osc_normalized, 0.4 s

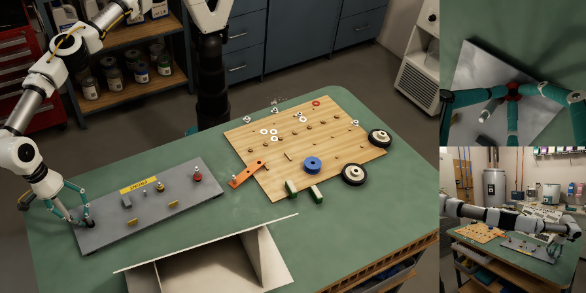R 548 -679 31, 19 26 -95, -98 3 -19, 16, tips 0 -14 199, 13 8 200, -12 6 199. Base. Camera 1349 -593 1066, -62 28 -73, 44 90 -2

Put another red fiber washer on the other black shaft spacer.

[-0.001, 0.007, 0.253, -0.102, 0.081, 0.002, 0.99, 0.000, 0.000, 0.000, 0.000, 0.000, 0.000, 0.000, 0.000, 0.000, 0.000, 0.000, 0.000]
